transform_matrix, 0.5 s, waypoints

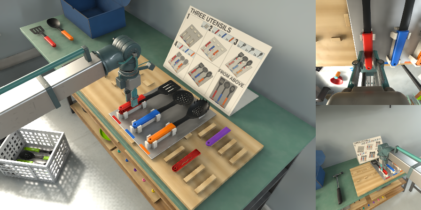R 804 11 83, 0 0 -100, 1 -100 0, 22. Base. Camera 433 -600 776, 44 54 -71, 77 -63 0
matrix: 1.000 0.010 0.000 0.804 0.010 -1.000 0.001 0.011 0.000 -0.001 -1.000 0.083; gripper: 0.022
base: 0.000 0.000 0.000

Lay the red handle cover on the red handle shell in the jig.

matrix: 1.000 0.010 -0.001 0.804 0.010 -1.000 0.001 0.011 -0.001 -0.001 -1.000 0.072; gripper: 0.000
